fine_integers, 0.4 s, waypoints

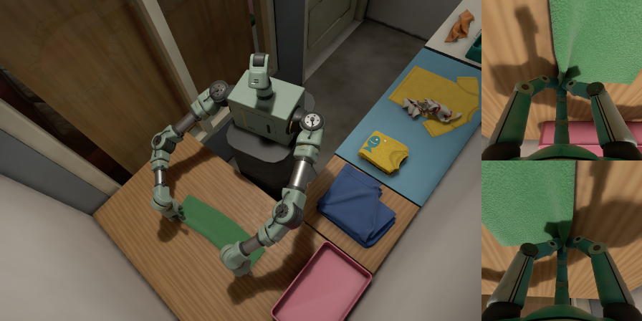R 572 -277 811, -2 -13 -99, 81 -58 6, 3, tips 0 -7 146, 10 7 145, -7 5 147. L 633 183 811, 2 13 -99, -94 -33 -6, 0, tips 0 7 145, 11 -7 144, -3 -2 146. Base. Camera 674 439 2204, -32 -35 -88, -50 85 -16
57193,-27706,81072,26955,13829,-1162,309,0,-728,14604,1031,707,14548,-729,502,14704,63284,18253,81054,-24635,17461,904,0,0,670,14469,1062,-728,14436,-314,-199,14646,0,0,0

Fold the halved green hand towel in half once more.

57541,-27716,80658,26923,13820,-1107,3175,0,1921,12743,-1902,-1100,12011,2673,-1489,11580,63638,18202,80689,-24615,17449,855,2925,0,-1611,12848,-1705,1030,12179,2767,1660,11557,11,2,-2
